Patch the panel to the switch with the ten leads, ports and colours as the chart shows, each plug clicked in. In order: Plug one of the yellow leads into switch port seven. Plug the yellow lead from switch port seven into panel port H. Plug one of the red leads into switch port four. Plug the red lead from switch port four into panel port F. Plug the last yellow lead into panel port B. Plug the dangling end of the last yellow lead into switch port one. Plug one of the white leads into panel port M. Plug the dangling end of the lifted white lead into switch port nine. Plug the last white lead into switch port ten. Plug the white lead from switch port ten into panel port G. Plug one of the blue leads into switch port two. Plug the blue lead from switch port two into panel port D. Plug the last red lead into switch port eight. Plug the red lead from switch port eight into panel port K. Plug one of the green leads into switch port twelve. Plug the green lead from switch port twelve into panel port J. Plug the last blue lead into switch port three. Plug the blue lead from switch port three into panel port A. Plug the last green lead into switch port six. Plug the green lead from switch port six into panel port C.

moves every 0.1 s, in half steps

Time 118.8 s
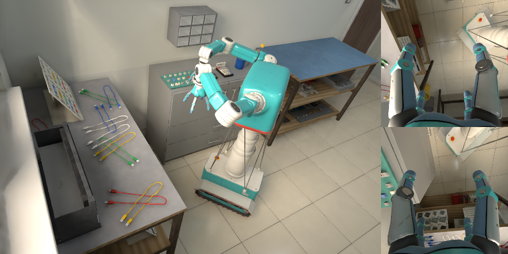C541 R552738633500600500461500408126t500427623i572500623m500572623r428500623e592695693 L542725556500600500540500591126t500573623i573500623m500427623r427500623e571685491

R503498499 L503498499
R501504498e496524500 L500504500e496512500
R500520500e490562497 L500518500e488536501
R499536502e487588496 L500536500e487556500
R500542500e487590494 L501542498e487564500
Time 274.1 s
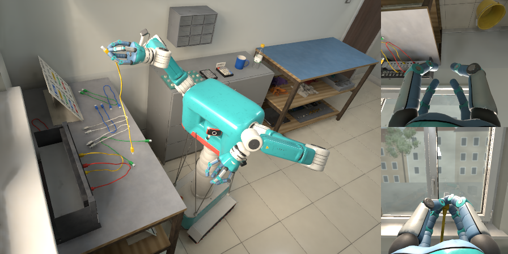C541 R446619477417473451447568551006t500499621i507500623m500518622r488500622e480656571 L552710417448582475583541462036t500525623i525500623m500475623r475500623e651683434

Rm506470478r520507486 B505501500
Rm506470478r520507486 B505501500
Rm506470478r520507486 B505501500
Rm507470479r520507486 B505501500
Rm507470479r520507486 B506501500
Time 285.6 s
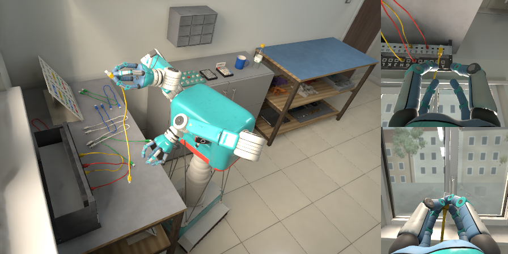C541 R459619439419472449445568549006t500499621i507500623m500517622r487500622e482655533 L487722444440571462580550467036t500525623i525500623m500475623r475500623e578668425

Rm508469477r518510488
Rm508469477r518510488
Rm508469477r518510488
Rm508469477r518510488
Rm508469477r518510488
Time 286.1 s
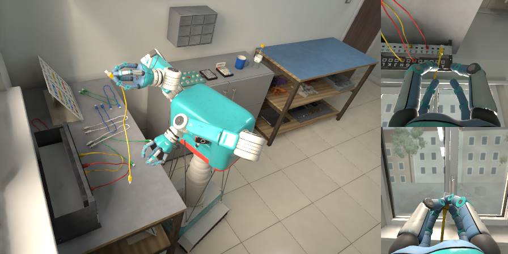C541 R459619439419472449445568549006t500499621i507500623m500517622r487500622e482655533 L487722444440571462580550467036t500525623i525500623m500475623r475500623e578668425

Rm508469477r518510488
Rm508469477r518510488
Rm508469477r518510488
Rm508469477r518510488
Rm508469477r518510488
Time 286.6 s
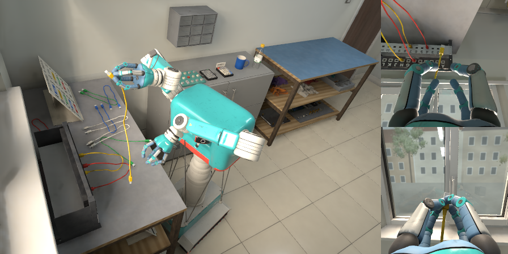C541 R459619439419472449445568549006t500499621i507500623m500517622r487500622e482655533 L487722444440571462580550467036t500525623i525500623m500475623r475500623e578668425

Rm508469477r518510488 L500508500498502499500e497498505
Rm508469477r518510488 L496522498495504497500
Rm508469477r518510488 L492546498492508494500
Rm508469477r518510488 L488572496489512490500
Rm508469477r518510488 L487584494487512491500
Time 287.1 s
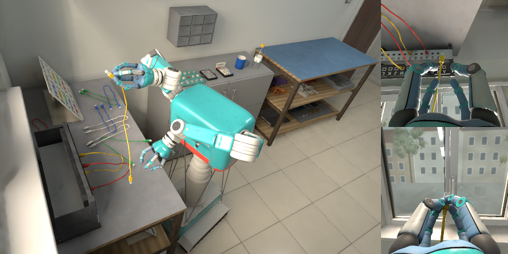C541 R459619439419472449445568549006t500499621i507500623m500517622r487500622e482655533 L486732443441571462580544460036t500525623i525500623m500475623r475500623e574671425

Rm508469477r518510488 L487580494487512491500
Rm508469477r518510488 L492562498490510493500e469524500
Rm508469477r518510488 L496540500493506496500
Rm508469477r518510488 L498518499
Rm508469477r518510488 L501506498
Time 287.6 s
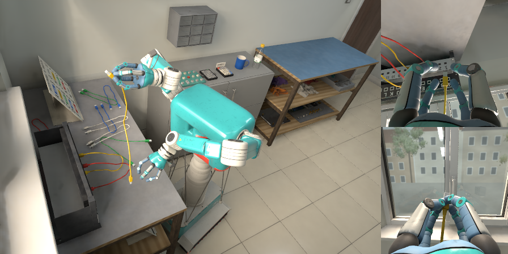C541 R459619439419472449445568549006t500499621i507500623m500517622r487500622e482655533 L483747442442571460579536450036t500525623i525500623m500475623r475500623e567677424

Rm508469477r518510488 L502498501500500500500
Rm508469477r518510488
Rm508469477r518510488
Rm508469477r518510488
Rm508469477r518510488
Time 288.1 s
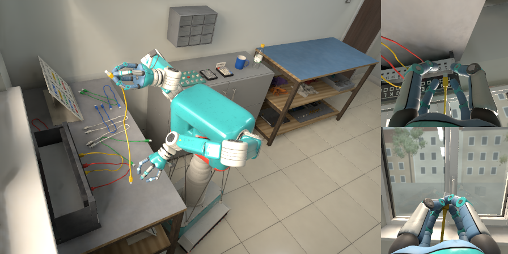C541 R459619439419472449445568549006t500499621i507500623m500517622r487500622e482655533 L483747442442571460579536450036t500525623i525500623m500475623r475500623e567677424

Rm508469477r518510488
Rm508469477r518510488 L500496500
Rm508469477r518510488 L492494494500506500500
Rm508469477r518510488 L479492485498512499500
Rm508469477r518510488 L471492481498512499500
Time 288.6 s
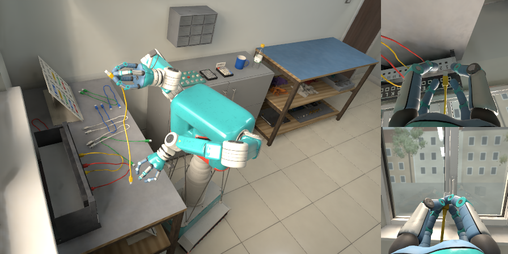C541 R459619439419472449445568549006t500499621i507500623m500517622r487500622e482655533 L481747441441571462577536447036t500525623i525500623m500475623r475500623e567678423

Rm508469477r518510488 L467494481500510500500t500498500i498500500m500502500r501500500
Rm508469477r518510488 L467494486t500495500i495500500m500505500r505500500
Rm508469477r518510488 L471494490t500495500i495500500m500505500
Rm508469477r518510488 L480494495t500495500i494500500m500505500r505500500
Rm508469477r518510488 L489494499t500495500i494500500m500505500r505500500
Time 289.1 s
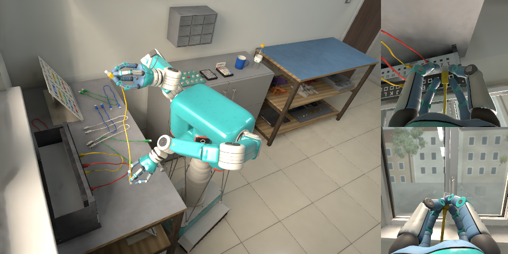C541 R458619439419472449446568549006t500499621i507500623m500517622r487500622e482655533 L473746437439571465575535444026t500519623i520500623m500480623r479500623e565681423

Rm508469477r518510488 L496494500t500495500i494500500m500505500r505500500
Rm508469477r518510488 L497492501t500495500i494500500m500505500r505500500
Rm508469477r518510488 Lt500495500i494500500m500501500r501500500
Rm508469477r518510488 Lt500495500i494500500
Rm508469477r518510488 Lt500495500i494500499m500500499r500500499
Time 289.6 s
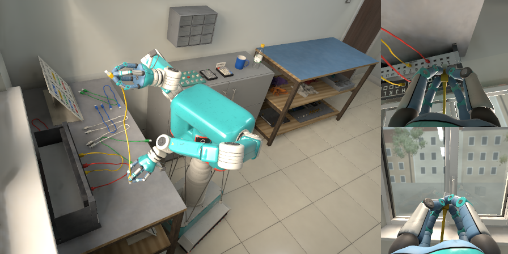C541 R459619439419472449445568549006t500499621i507500623m500517622r487500622e482655533 L472745437439571465575536444016t500512623i512500624m500482624r482500624e564681423

Rm508469477r518510488 Lt500495500i494500499
Rm508469477r518510488 Lt500495500i494500500
Rm508469477r518510488 Lt500495500i495500500
Rm508469477r518510488 Lt500497499i497500499m500504499r503500499
Rm508469477r518510488 Lt500488492i483500488m500518491r518500491
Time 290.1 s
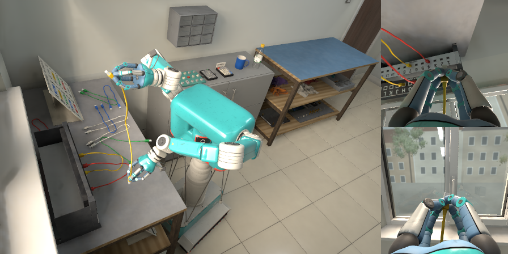C541 R459619439419472449445568549006t500499621i507500623m500517622r487500622e482655533 L472745437439571465575536444012t500507624i507500624m500482623r481500623e564681423

Rm508469477r518510488 Lt500484489i478500483m500524487r523500487
Rm508469477r518510488 Lt500486490m500521488
Rm508469477r518510488 Lt500485489i476500481m500523485r525500485
Rm508469477r518510488 Lt500483487i473500478m500526483r528500482
Rm508469477r518510488 Lt500483487m500526482r528500481
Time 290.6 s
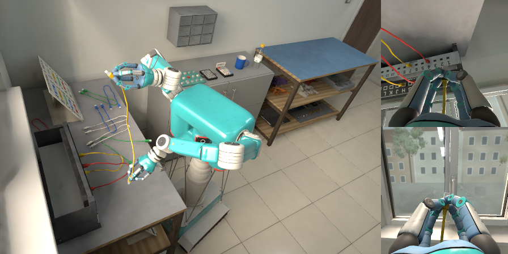C541 R459619439419472449445568549006t500499621i507500623m500517622r487500622e482655533 L472745437439571465575536444005t500504621i506500623m500486622r484500622e564681423

Rm508469477r518510488 Lt500483487i472500477m500527481r529500481
Rm508469477r518510488 Lt500482486i471500475m500528480r530500479
R502508505501500498500m508469477r518510488 L500500500494506499500
R499526511503500495500m508469477r518510488 L498502499487514496500i470500474m500529479r531500478e496494507
R494556517506500492500m508469477r518510488 L495508497475528488500t500481485i470500473m500529478r531500477
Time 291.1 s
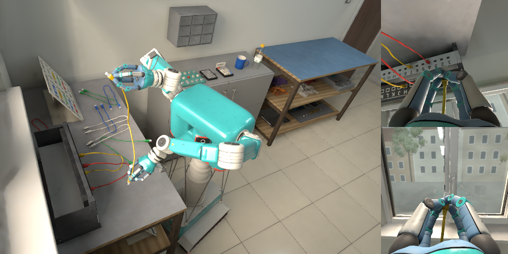C541 R458622440418474448447568550006t500499621i507500623m500517622r487500622e480655534 L472746436439571464572532438004t500503621i506500623m500486622r484500622e564680424

R489588526511500487500m508469477r518510488 L491514496461544480500i469500473m500530478r532500477
R485610530514502485500i472500478m508468477r519510488e456504534 L488520492450554475500i469500472m500530477r533500476
R484618532515502483500t500519485i469500473m508465473r523509484e458506530 L487520489444558474500t500480484i468500471m500531476r533500475e483492521
R488620534515500483500t500521483i466500469m507463470r526509481 L487520489442560473500t500478482i466500467m500533473r535500472e481488524
R487620536514500480500t500523480i465500466m507463469r528508478 L488520492442560473500m499534472r536500471
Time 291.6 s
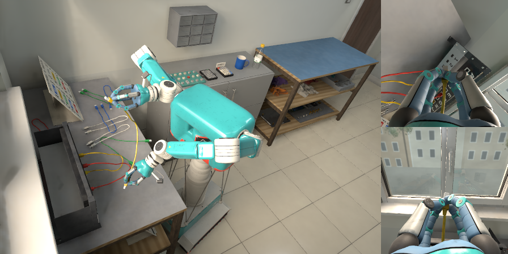C541 R455652447416492446456568558006t500499621i506500623m500517622r487500622e468657542 L468751434437568463534482408004t500503621i506500623m500486622r484500622e560678429

R483622534514502480500m507464471r528508478 L487522491440558472500
R484624532516502481500m507464472r528508479 L487520489439558470500
R486624533515500483500t500522481r533500473 L487520489439558470500m499534472r536501471
R485620535515500483500 L488520492441558471500m499534472r536501471e475492537
R483622534516500481500t500519484i469500472m500468477r529500477 L489522490439556470500m499534472r536501471e471494541
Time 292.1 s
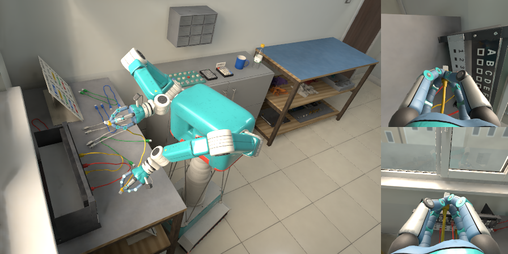C541 R450687457416513447467566568005t500499621i506500623m500518622r488500622e457664545 L465758431434565462474432431004t500503621i506500623m500486622r484500622e554677436

R484620532515500483500t500516488i472500478m500472482r524500482 L487520489438554471500m499534472r536501471e476506526
R486622533515500483500t500515489i473500479m500473483r523500483e468534502 L487520489436556471500m499534472r536501471e480518508
R486624533516500481500 L487522489437556469500m499534472r536501471e487528491
R486620533514500480500t500516488i472500477m500471482r524500482 L487520491439554470500m499534472r536501471e485530490
R484622532513498482500t500515489i473500479m500472483r523500484 L485520490439550470500m499534472r536501471e485528495
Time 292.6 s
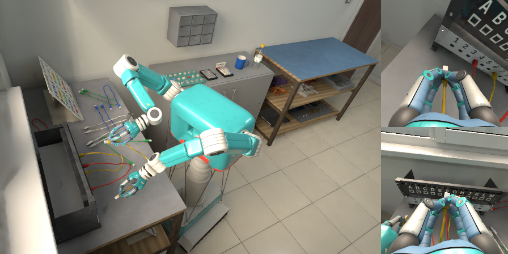C541 R446721466420535450478560577006t500499621i507500623m500518622r488500622e447675546 L461764428431561460434425501004t500503621i506500623m500486622r484500622e549681439

R485612530512498484500 L480518486448542474500m499533472r536501471e485530495
R488598530512498486500 L472516484459534479500m499533472r536501471e487534491
R491572522510500489500 L462510479475522488500m499533473r536501471e487542487
R496546513508500493500 L453508474487510494500m499533473r536501471e483548489
R497520505 L456506476m499533473r536501471
